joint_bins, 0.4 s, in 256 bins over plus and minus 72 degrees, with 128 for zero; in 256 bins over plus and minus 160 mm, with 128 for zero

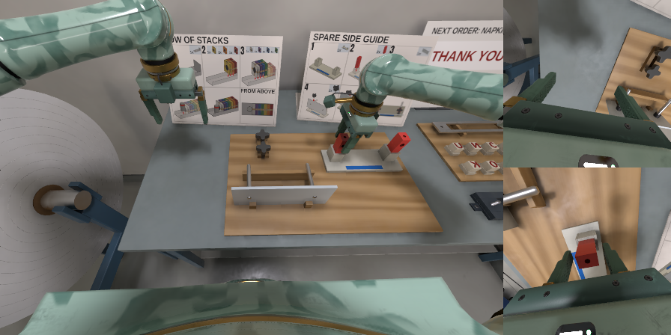R joints 93 50 -99 91 116 -95 -19, 510 -296 959, 0 0 -100, 100 -2 0, 56. L joints 101 33 -92 89 130 -111 92, 517 167 1058, -1 1 -100, -1 -100 -1, 110. Torso joints 359. Base. Camera 130 -2 1384, 57 -2 -82, -3 -100 0

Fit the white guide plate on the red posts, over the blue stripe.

139 129 126 133 138 119 134 130 128 128 128 128 128 128 128 255 129 128 128 128
